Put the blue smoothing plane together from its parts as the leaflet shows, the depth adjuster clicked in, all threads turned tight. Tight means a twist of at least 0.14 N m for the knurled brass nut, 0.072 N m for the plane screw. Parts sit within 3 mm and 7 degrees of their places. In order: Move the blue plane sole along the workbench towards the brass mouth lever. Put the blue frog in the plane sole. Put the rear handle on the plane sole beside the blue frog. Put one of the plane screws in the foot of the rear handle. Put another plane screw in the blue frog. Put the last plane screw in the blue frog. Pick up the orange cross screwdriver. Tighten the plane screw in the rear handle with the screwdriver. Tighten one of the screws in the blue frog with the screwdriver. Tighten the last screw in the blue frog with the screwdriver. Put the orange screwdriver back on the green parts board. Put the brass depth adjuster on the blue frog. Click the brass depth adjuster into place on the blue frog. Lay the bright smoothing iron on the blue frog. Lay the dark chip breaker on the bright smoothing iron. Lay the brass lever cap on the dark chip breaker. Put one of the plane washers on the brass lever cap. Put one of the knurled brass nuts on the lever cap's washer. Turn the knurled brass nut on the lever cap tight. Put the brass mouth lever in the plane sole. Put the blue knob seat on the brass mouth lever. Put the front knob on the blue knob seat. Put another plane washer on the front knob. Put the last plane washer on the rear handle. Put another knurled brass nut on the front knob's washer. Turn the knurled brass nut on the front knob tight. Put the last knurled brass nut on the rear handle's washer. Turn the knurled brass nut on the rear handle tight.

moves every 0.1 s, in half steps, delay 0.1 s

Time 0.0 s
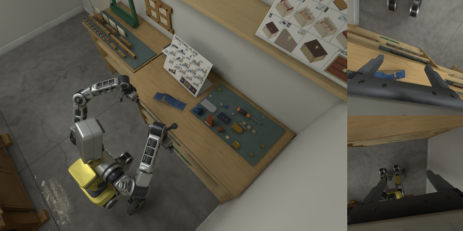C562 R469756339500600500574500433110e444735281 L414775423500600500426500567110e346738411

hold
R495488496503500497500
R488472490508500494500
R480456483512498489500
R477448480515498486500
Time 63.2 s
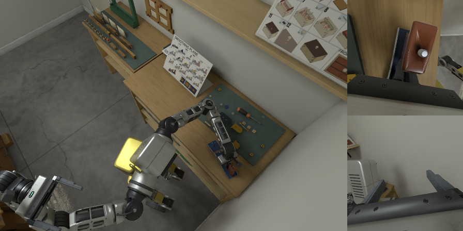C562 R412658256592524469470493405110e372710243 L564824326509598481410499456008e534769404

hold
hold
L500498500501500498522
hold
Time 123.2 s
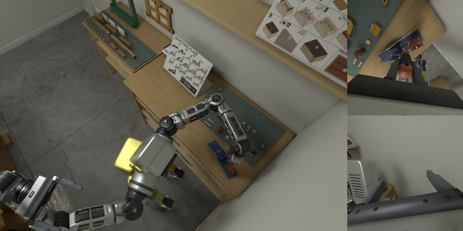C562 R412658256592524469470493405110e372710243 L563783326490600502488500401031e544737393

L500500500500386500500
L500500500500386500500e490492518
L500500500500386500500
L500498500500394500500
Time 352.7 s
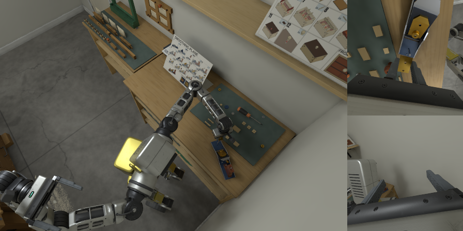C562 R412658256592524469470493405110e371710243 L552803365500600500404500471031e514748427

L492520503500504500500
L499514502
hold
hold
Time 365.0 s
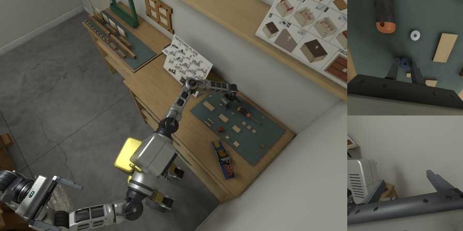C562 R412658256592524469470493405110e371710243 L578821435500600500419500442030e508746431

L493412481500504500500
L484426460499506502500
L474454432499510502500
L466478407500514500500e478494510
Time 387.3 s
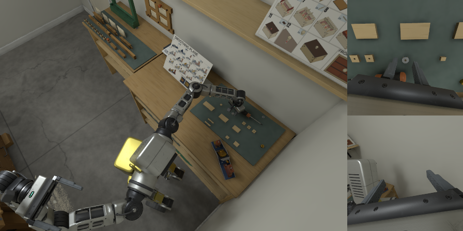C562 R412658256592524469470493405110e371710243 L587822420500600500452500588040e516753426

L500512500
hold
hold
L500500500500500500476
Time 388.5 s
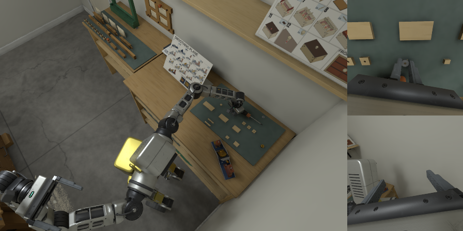C562 R412658256592524469470493405110e371710243 L587824420500600500452500588019e516754425

L497478495500498500500
L489474480500486500500
L476474461500472500500
L457472434500454500500
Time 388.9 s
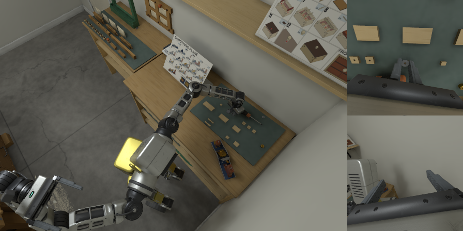C562 R412658256592524469470493405110e371710243 L584819415501600500443500582019e514751427

L443470410499438502500
L436468397499430502500
L434466393499426502500
L433466391500424500500
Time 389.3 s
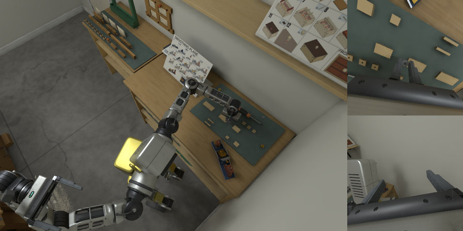C562 R412658256592524469470493405110e371710243 L571812394500600500411500545019e509746430

L431466393500424500500
L434466393499426502500
L439468399499432502500
L452480421500446500500e532514485
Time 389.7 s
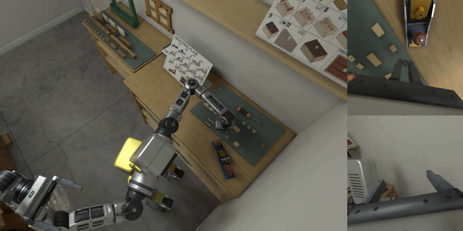C562 R412658256592524469470493405110e371710243 L557805371500600501400500492019e513749428

L466492447500462500500
L485506471499480502500
L495518490499492502500
L500514497
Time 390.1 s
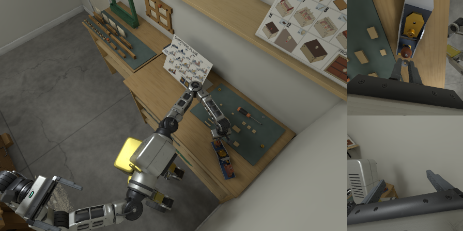C562 R412658256592524469470493405110e371710243 L552805364500600500403500474019e516750426

L500506500
hold
hold
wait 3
L501500493
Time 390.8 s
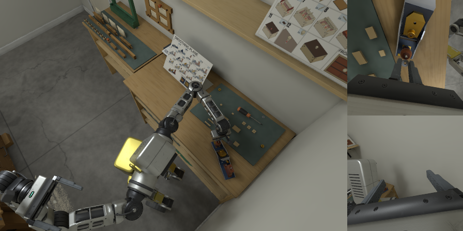C562 R412658256592524469470493405110e371710243 L552806364500600500403500474019e516750426

L505502485
L505502485
L504504490
L501508496
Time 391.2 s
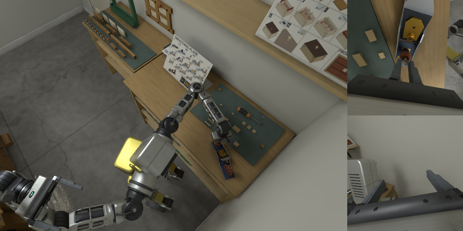C562 R412658256592524469470493405110e371710243 L553807361500600500403500474019e518752424

L498512499
L500510500
L500506500
L500504500
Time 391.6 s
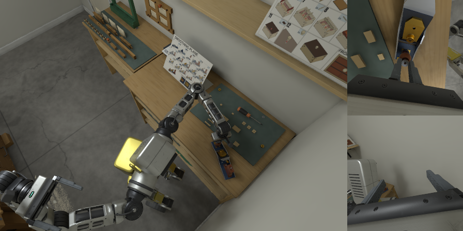C562 R412658256592524469470493405110e371710243 L553809361500600500403500474019e518752424

hold
hold
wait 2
L500504500
L500508500
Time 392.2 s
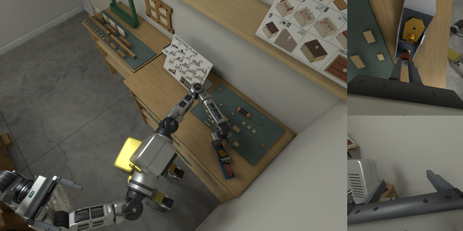C562 R412658256592524469470493405110e371710243 L553809361500600500403500474019e518753424

L500510500
L500508500
L500506500
hold
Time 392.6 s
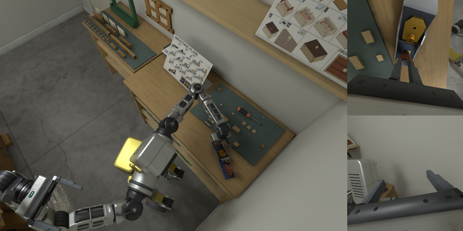C562 R412658256592524469470493405110e371710243 L553811361500600500403500474019e518753424

hold
L500502500500500500522
hold
hold
hold
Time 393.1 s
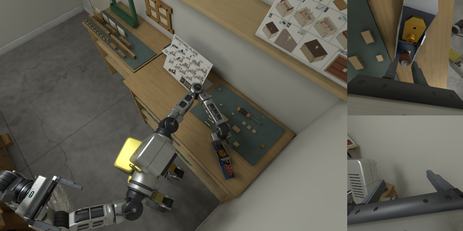C562 R412658256592524469470493405110e371710243 L553811361500600500403500474041e518753424

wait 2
L500494500
L500482500
L503468503
L507454504501496498500
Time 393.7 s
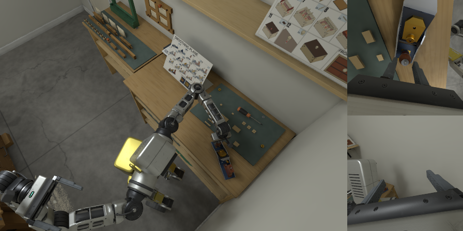C562 R412658256592524469470493405110e371710243 L553808361500600500403500474041e518752424

L524452513501488496500
L547466528501476490500
L575484544502462483500
L598494555501450477500
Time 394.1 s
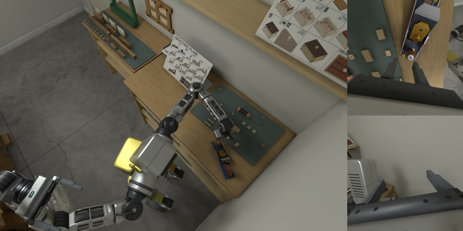C562 R412658256592524469470493405110e371710243 L560800365506600501408506461041e518751425

L611498562501444474500
L615500566498442472500
L615500566495442469500
L615498566492442469500
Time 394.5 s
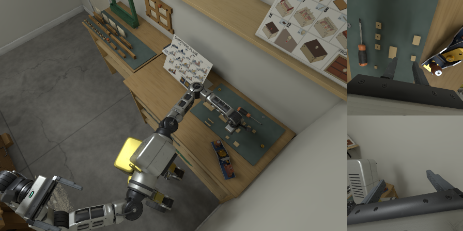C562 R412658256592524469470493405110e371710243 L584800379523597506434520427041e519752424

L617498564491444468500
L618498565486444467500
L618498565485446466500e524508478
L615498566482448466500e533510471
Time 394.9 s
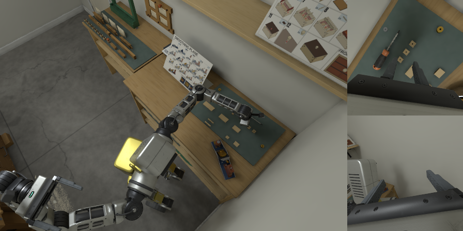C562 R412658256592524469470493405110e371710243 L609799393540591512476523406041e524754420

L614496564480448465500
L611498562478450465500
L597510553479460469500
L574528540484470476500
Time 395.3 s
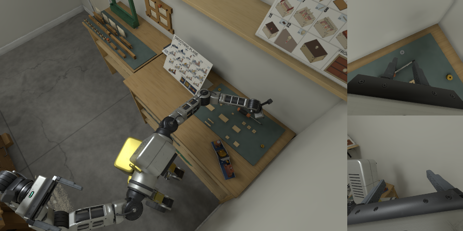C562 R412658256592524469470493405110e371710243 L633799407556581516517508402041e533758410

L547546525490482484500
L522562511497492492500
L507560501
L501542498
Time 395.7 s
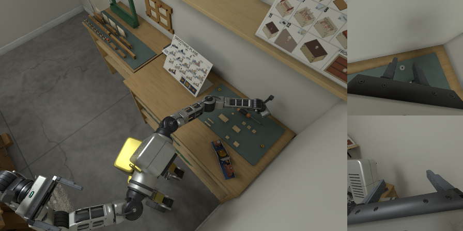C562 R412658256592524469470493405110e371710243 L642810412561577518528500404041e536763404

L500524500
L500510500
hold
hold
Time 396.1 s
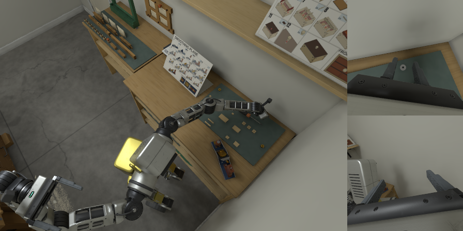C562 R412658256592524469470493405110e371710243 L642814412561577518528500404041e536764403

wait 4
L500508500
L500520500
L500536500
L500544500
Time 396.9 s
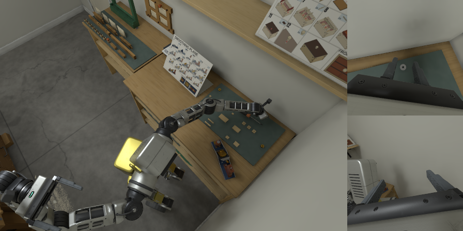C562 R412658256592524469470493405110e371710243 L642817412561577518528500404041e536766402

L498538499
L500526500
L501512498
hold
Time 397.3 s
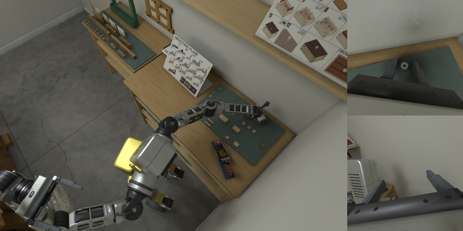C562 R412658256592524469470493405110e371710243 L642824412562577518528500404041e537768400

hold
L500502500500500500475
hold
hold
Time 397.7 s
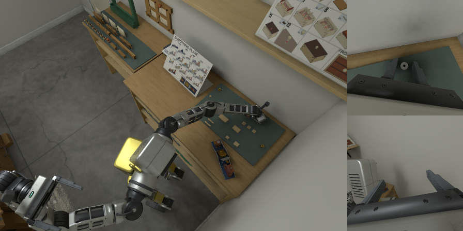C562 R412658256592524469470493405110e371710243 L642824411562576518528500404019e537768400

hold
hold
L499502502500500500496
hold
hold
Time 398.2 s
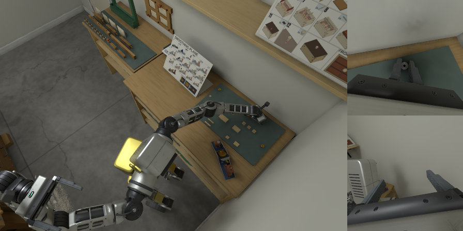C562 R412658256592524469470493405110e371710243 L642824412562576518528500404019e537768400

hold
hold
L500492500
L497482497
L488474484500508503500
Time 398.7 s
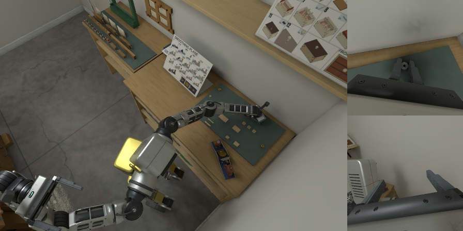C562 R412658256592524469470493405110e371710243 L641823412562577518528500404019e536767402

L475476465500516506500
L452476440501528511500
L433474418501540514500
L422470406501546514500
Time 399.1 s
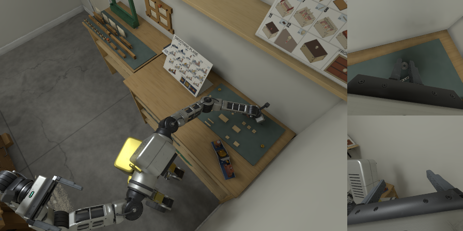C562 R412658256592524469470493405110e371710243 L634817402560580510513502401019e529764412

L419470401501548514500
L419470398499550513500
L418468397498552511500
L418466397498552509500
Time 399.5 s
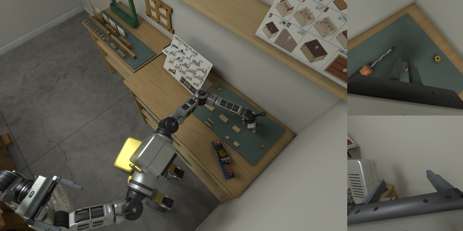C562 R412658256592524469470493405110e371710243 L616811381552585490477503403019e523759420

L416466398498552506500
L416468398495550503500
L416468398493550502500
L418466397492552501500
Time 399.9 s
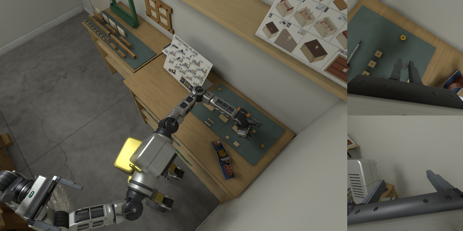C562 R412658256592524469470493405110e371710243 L598804359542586471443500418019e520756422

L418464397491552498500
L418464397491552495500
L418464399490550494500e514498491
L419464404488548492500e516500488
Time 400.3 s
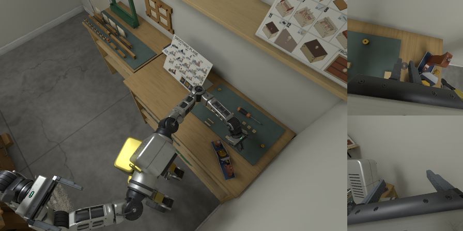C562 R412658256592524469470493405110e371710244 L580796337529583452416498446019e522756421

L426468412488542492500e519512482
L443480432490532494500
L461492453493522496500
L480506474496512499500
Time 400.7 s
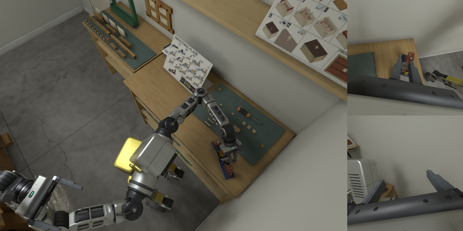C562 R412658256592524469470493405110e371710243 L566791320518577440404500471019e525759417

L494518492498504499500
L500514500
hold
L502500501500500500500
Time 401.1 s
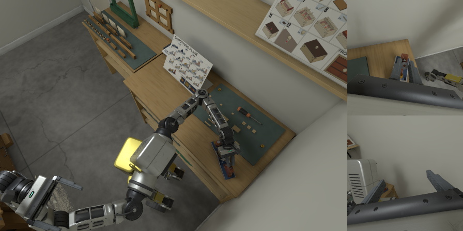C562 R412658256592524469470493405110e371710243 L564793318517577438403500474019e525759417

hold
hold
L500500500
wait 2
L501500493
L503500487
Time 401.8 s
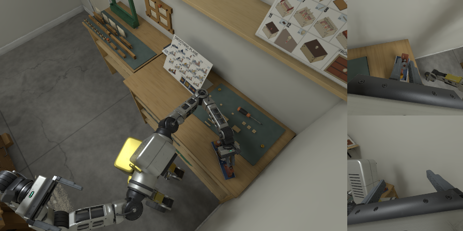C562 R412658256592524469470493405110e371710243 L564793317517577438403500474019e526760417

L506502481
L506502478
L503502484
L502504494
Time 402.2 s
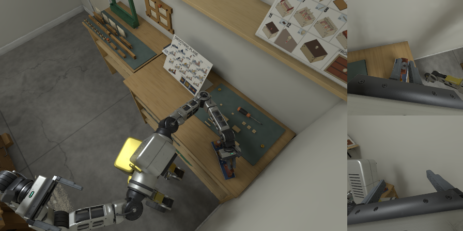C562 R412658256592524469470493405110e371710243 L565793313517577438403500474019e529762414

L500510500
L500512500
L500510500
L500506500
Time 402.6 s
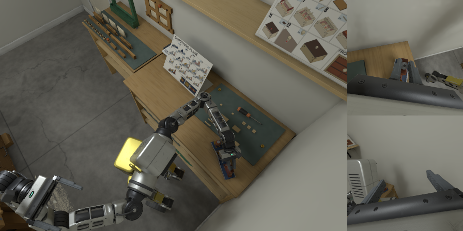C562 R412658256592524469470493405110e371710243 L565795313517577438403500474019e528762413

hold
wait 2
L500502500
L500504500
L500508500
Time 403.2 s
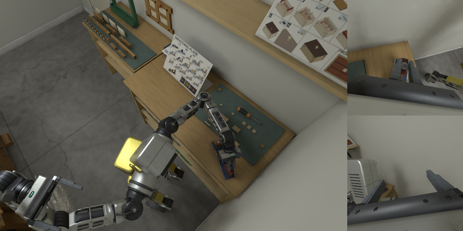C562 R412658256592524469470493405110e371710243 L565796313517577438403500474019e528763414

L500510500
L500508500
L500504500
hold
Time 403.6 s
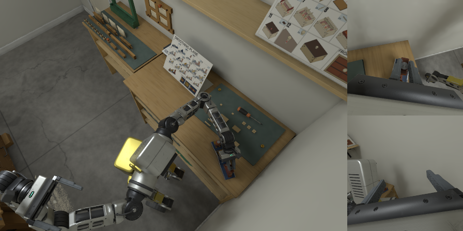C562 R412658256592524469470493405110e371710243 L565797313517576438403500474019e528763414

hold
hold
L500500503
hold
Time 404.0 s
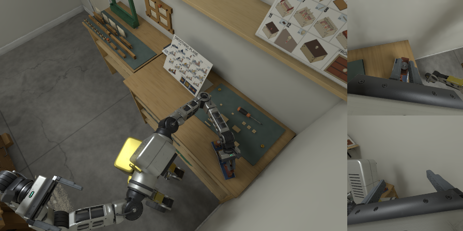C562 R412658256592524469470493405110e371710243 L565798313517577438403500474019e528763414

hold
L500500500
L501500498
hold
hold
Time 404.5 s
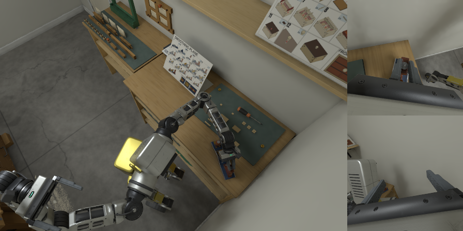C562 R412658256592524469470493405110e371710243 L566798314517577438403500474018e528763414

L500500500
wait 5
L500500500500500500523
hold
hold
hold
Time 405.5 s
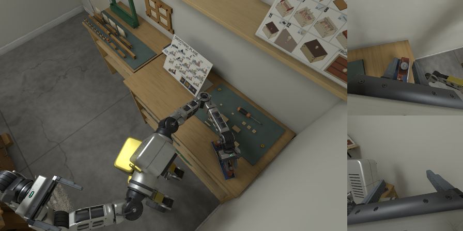C562 R412658256592524469470493405110e371710243 L566798314517577438403500474041e528763414

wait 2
L500494500
L500484500
L501478511502500501500
L499482531504500501500
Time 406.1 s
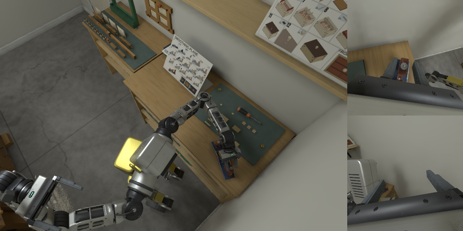C562 R412658256592524469470493405110e371710243 L566795314516577438403500474041e528762414

L502492562510502501500
L503506598517502502500
L504516620521502503500
L502518632523504504500
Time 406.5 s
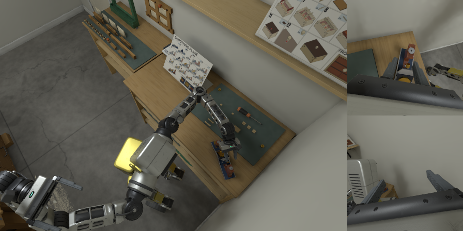C562 R412658256592524469470493405110e371710243 L566796334515584447403502476041e519754423

L504516636523504504500
L504518639523502504500
L504518639523502504500
L503516637523504504500
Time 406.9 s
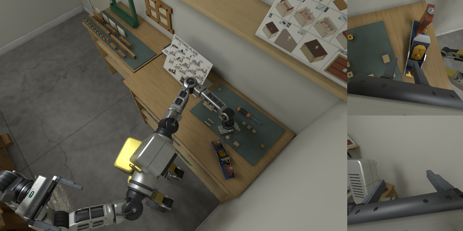C562 R412658256592524469470493405110e371710243 L567799364512592462402503478041e506743431

L503516637524504503500
L503518637526504504500
L503516637524504505500e472484508
L504516639523504504500
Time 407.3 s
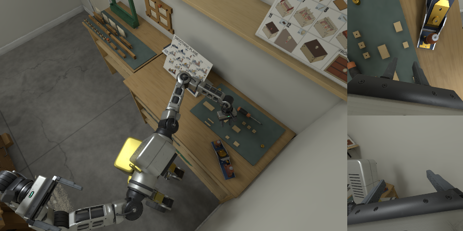C562 R412658256592524469470493405110e371710243 L567803394508597478402504482041e498736434

L504514639523502504500
L503516637524502505500
L503516637524504505500
L504514639524504505500
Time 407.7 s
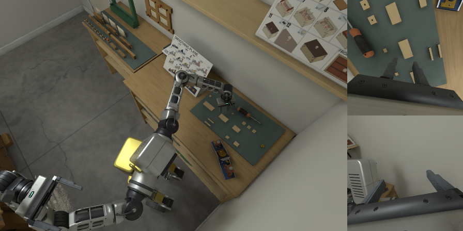C562 R412658256592524469470493405110e371710243 L568806424504600495401503485041e496734434

L504514639524504505500
L505514637524504505500
L504514636523502504500
L505514631523502504500
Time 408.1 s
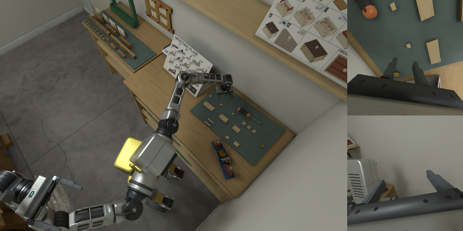C562 R412658256592524469470493405110e371710243 L568809454500599512401501487041e500737433

L505514613520504504500
L504516583516504503500
L504518551510502501500
L504522522506500500500
